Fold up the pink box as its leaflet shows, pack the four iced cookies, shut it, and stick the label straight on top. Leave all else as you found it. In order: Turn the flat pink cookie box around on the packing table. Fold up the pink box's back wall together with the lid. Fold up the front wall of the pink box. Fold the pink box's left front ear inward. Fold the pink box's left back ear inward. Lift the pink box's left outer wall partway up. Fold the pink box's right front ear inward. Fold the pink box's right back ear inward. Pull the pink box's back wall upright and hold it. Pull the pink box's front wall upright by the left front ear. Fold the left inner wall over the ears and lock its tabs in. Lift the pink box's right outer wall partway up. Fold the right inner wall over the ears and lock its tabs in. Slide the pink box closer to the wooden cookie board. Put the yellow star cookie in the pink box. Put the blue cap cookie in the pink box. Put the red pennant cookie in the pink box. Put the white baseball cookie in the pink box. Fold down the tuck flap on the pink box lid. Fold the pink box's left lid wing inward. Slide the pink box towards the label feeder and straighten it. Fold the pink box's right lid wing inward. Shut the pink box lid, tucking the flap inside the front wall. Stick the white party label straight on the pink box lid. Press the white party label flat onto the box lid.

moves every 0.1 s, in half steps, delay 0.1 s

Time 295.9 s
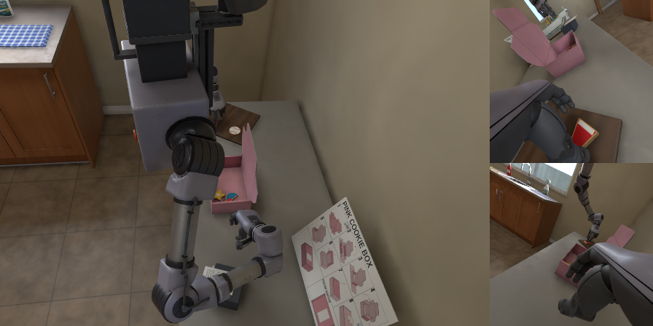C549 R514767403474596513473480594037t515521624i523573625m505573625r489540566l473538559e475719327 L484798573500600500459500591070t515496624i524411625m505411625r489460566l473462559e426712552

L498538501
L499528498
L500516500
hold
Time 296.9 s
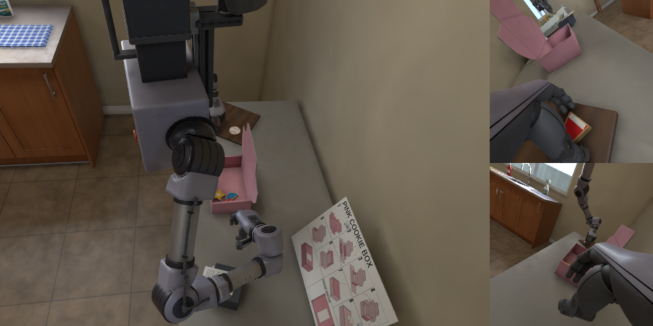C549 R514767404474596514473479594037t515521624i523573625m505573625r489540566l473538559e475719327 L484804573500600500459500591066t515494624i524413625m505413625r489460566l473462559e430716550

Lt500496500i500505500m500505500
Lt500496500i500505500m500505500
Lt500496500i500505500m500505500
Lt500496500i500505500m500505500
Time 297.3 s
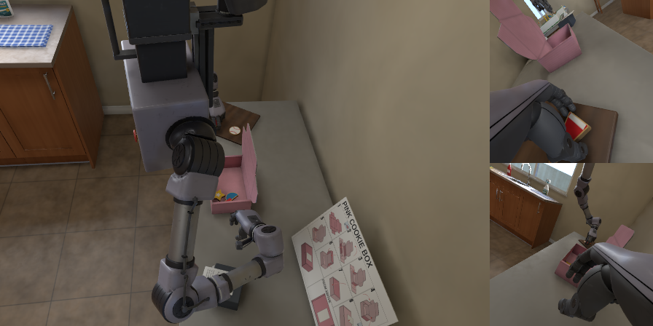C549 R514767404474596514473479594037t515521624i523573625m505573625r489540566l473538559e475719327 L484804573500600500459500591054t515488624i524420625m505419625r489460566l473462559e430716550

Lt500496500i500505500m500505500
Lt500496500i500505500m500505500
Lt500496500i500505500m500505500
Lt500496500i500505500m500505500
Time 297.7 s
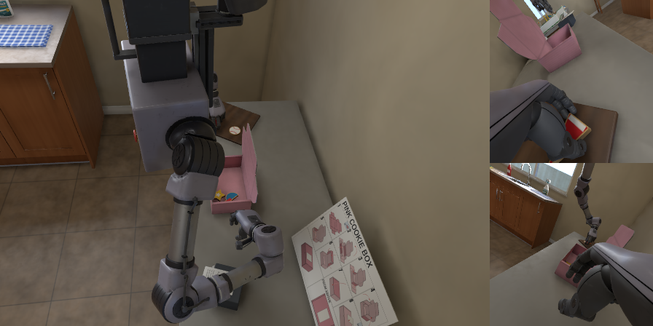C549 R514767404474596514473479594037t515521624i523573625m505573625r489540566l473538559e475719327 L484804573500600500459500591044t515484624i523425625m505425625r489460566l473462559e430716550

Lt500501500i500505500m500499500
Li499506500m500499500
Li499506500
Lt500499500i499506500
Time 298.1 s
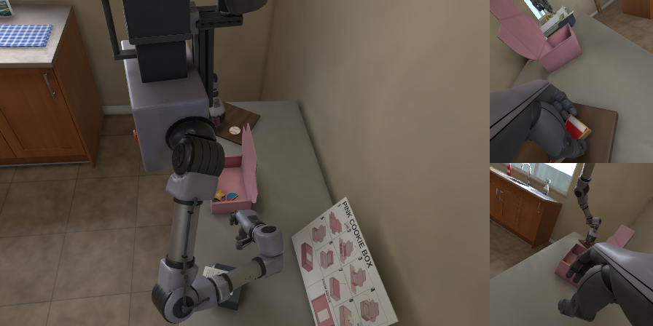C549 R514767404474596514473479594037t515521624i523573625m505573625r489540566l473538559e475719327 L484804573500600500459500591042t515485625i523429626m505426625r489460566l473462559e430716550

Li499507500
Li499508499
Li499509499
Li499509499
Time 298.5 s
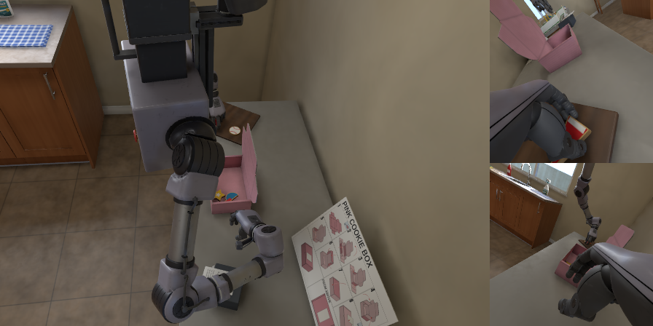C549 R514767404474596514473479594037t515521624i523573625m505573625r489540566l473538559e475719327 L484804573500600500459500591040t515485625i522435626m505426625r489460566l473462559e430716550

Lt500496500i500503499m500501500
Lt501491499i500503499m500504499r500500498l500500499
Li500501499r500500497l500500497
Lt501491499i500503499r500500497
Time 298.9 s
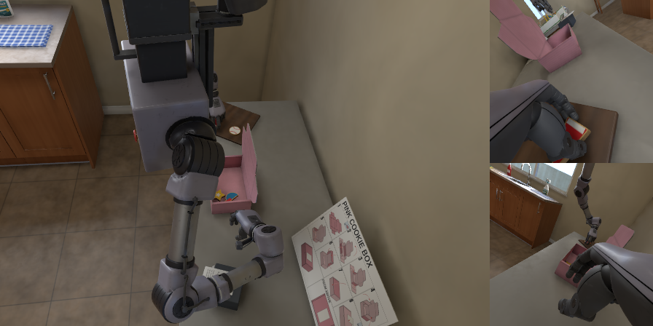C549 R514767404474596514473479594037t515521624i523573625m505573625r489540566l473538559e475719327 L484804573500600500459500591038t515485625i522438626m505426625r489460566l473462559e430716550

Lm500505499r500500497l500500498
Lr500500497l500500498
hold
Lr500499498l500499498
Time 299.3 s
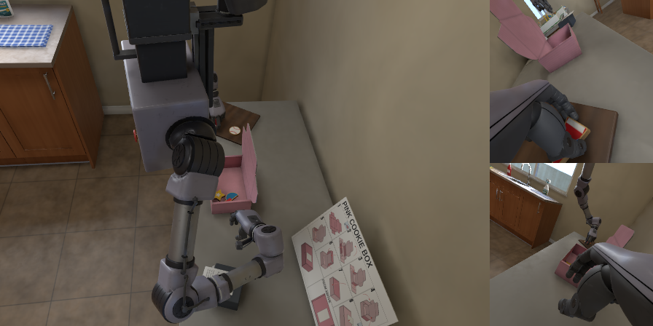C549 R514767404474596514473479594037t515521624i523573625m505573625r489540566l473538559e475719327 L484804573500600500459500591037t515484624i522438626m505426625r489460561l473462555e430716550

hold
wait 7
L500474500
L499446498
L500424496
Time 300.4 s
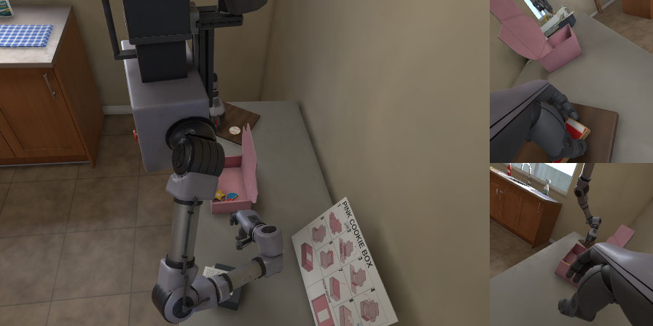C549 R514767403474596513473480594037t515521624i523573625m505573625r489540566l473538559e475719327 L484803573500600500459500591037t515484624i522438626m505426625r488459560l473461554e429715551

L504418482
L514434451
L522456422
L525470407
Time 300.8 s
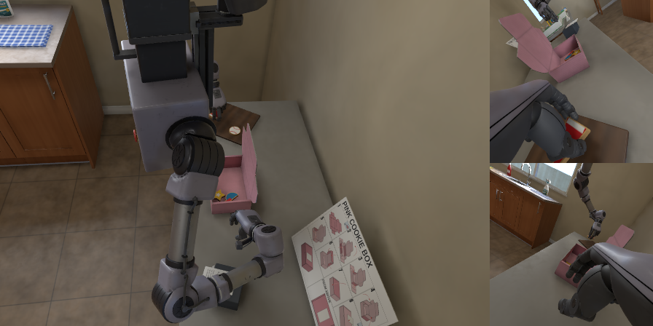C549 R514767404474596514473479594037t515521624i523573625m505573625r489540566l473538559e475719327 L485787568499600501459499591037t515484624i522438626m505426625r488459560l473461554e419703557

L525472404499498498500
L527474403
L526474402
L524480401
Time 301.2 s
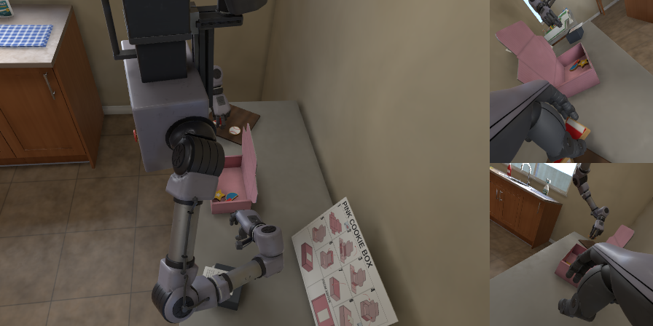C549 R514767404474596514473479594037t515521624i523573625m505573625r489540566l473538559e475719327 L490780547500600501458499591037t515484624i522438626m505426625r488459560l473461554e414700556

L519484401
L515490398
L510496397498498501500
L506502397
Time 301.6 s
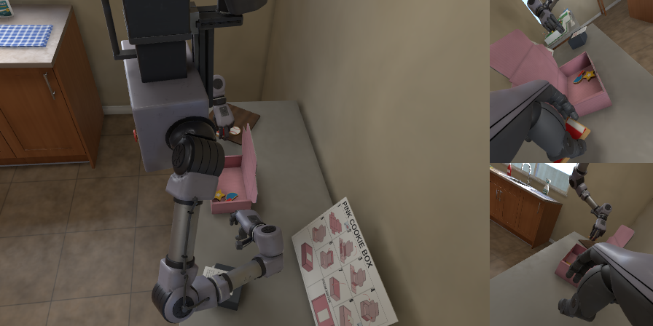C549 R514767404474596513473480594037t515521624i523573625m505573625r489540566l473538559e475719327 L494777525500600501458499591037t515484624i522438626m505426625r488459560l473461554e412707549

L502508399
L499512398
L499516405t499492499i500502499r500500499l500500499
L498526421
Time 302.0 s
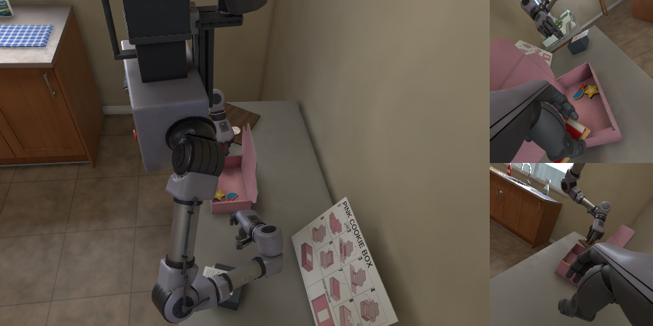C549 R514767404474596513473480594037t515521624i523573625m505573625r489540566l473538559e475719327 L495778503500600501457499590037t515484624i522438626m505426625r488459560l473461554e410721532

L500540441
L500558466
L500570484
L500570496t502493500i500502500
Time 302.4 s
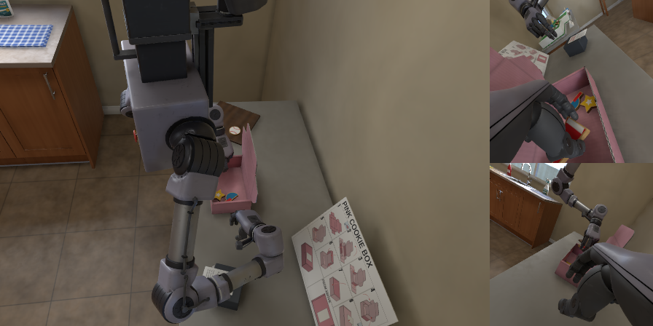C549 R514767403474596513473480594037t515521624i523573625m505573625r489540566l473538559e475719327 L495787490499600500457500590037t513484624i522438625m505426626r488459559l473461553e410729512

L500568500t502493499
L498552501
L500540500
L500532500
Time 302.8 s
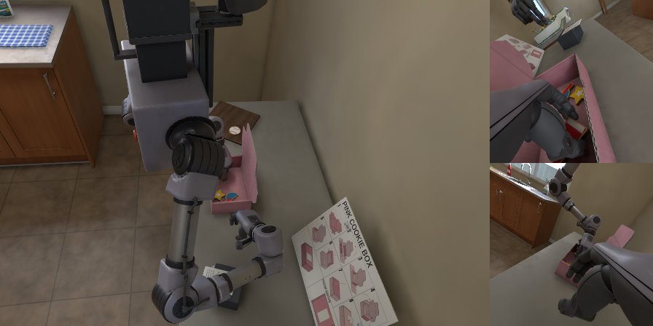C549 R514767404474596513473480594037t515521624i523573625m505573625r489540566l473538559e475719327 L495801489499600500457500590037t515484624i522438626m505426626r488459559l473461553e412732506

L500526500
L500516500
L500506500
hold
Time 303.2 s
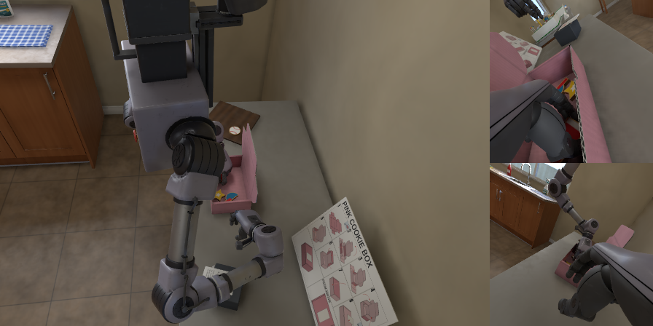C549 R514767404474596513473479594037t515521624i523573625m505573625r489540566l473538559e475719327 L495807489499600500457500590037t515484624i522438626m505426625r488459559l473461553e414733504

hold
Lt500496500i500501500m500503499
Lt500499500i500499500m500500501
Lt500501500m500499500
Lm500499500
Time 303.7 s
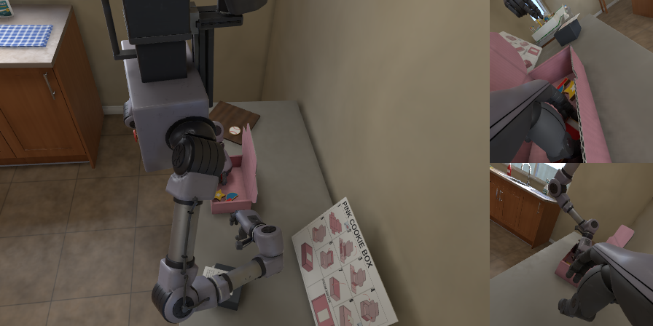C549 R514767404474596514473479594037t515521624i523573625m505573625r489540566l473538559e475719327 L495807489500600500457500590039t515485624i522438626m505425626r488459559l473461553e414733504

Lt500501500i500499500m500498500
Lt500501500i500498500
Lt500505500i501494500m500494500
Lt500504500i501489500m500493500r500501503l500501503
Lt500502500i501486499r500501505l500501505
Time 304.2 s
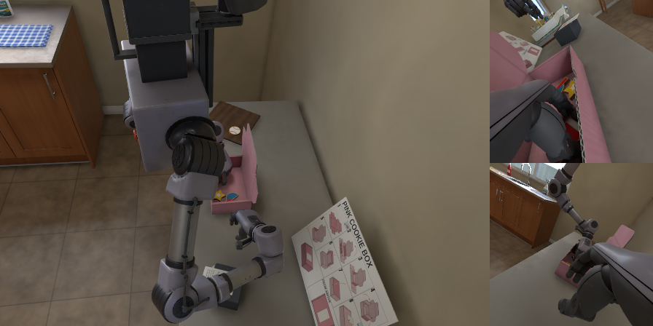C549 R514767404474596514473479594037t515521624i523573625m505573625r489540566l473538559e475719327 L495807489500600500457500590043t514487624i522435625m505423625r488459559l473461553e414733504

Lt501498500i502484499m500496500r500501505
Lt501497500i501491500r500500504l500500503
Lt500496500i500499500
L500492500t500497500i500503501m500499500l500500501
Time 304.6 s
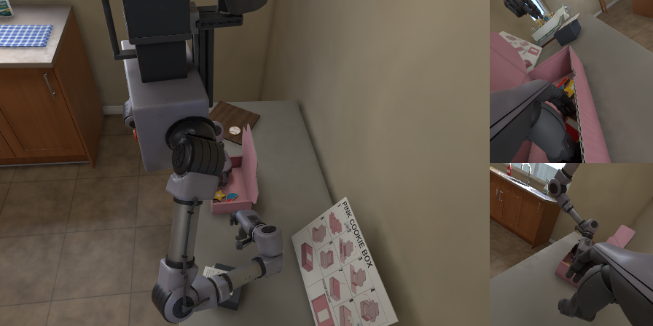C549 R514767404474596514473479594037t515521624i523573625m505573625r489540566l473538559e475719327 L495807489500600500457500590055t515488624i524418625m505418625r489460564l473462558e414733504

L500478500i500503500r500500501
L500468500t500499500i500502500m500502500
L500466500t500499500m500504500
L500474500m500505500
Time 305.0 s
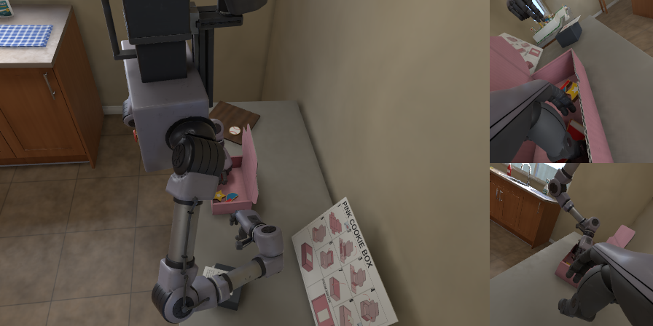C549 R514767404474596514473479594037t515521624i523573625m505573625r489540566l473538559e475719327 L495803489499600500457500590051t515485624i523421625m505417625r489460566l473462559e413732505

Lm500503500
L500498500
hold
hold
L500456500t500504500i500496500m500496500
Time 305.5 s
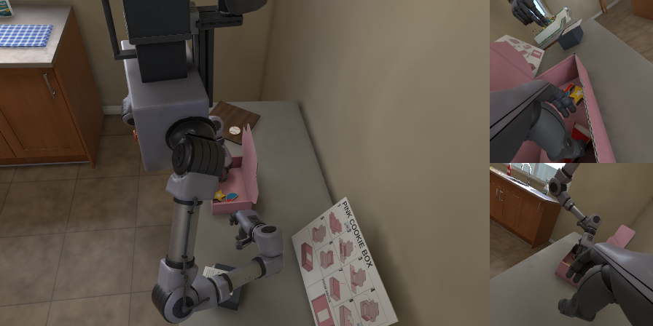C549 R514767404474596514473479594037t515521624i523573625m505573625r489540566l473538559e475719327 L495799489499600500457500590048t515485624i523422625m505422625r489460566l473462559e412732506

L501414502t500507500i501493500m500493500
L499404512500498500500t500510500i501490500m500490500
L501420522500496500500t500508500
L501440545500494500500
